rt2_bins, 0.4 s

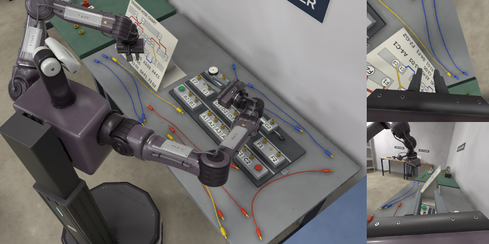R 492 -325 233, 27 96 -4, 94 -25 21, 26. L 509 72 174, 23 18 -96, -48 87 4, 26. Base. Camera -421 -755 1333, 50 32 -80, 49 -87 -4

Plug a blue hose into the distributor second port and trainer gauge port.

0 132 131 108 128 128 128 194 124 135 134 130 126 130 195 128 128 128
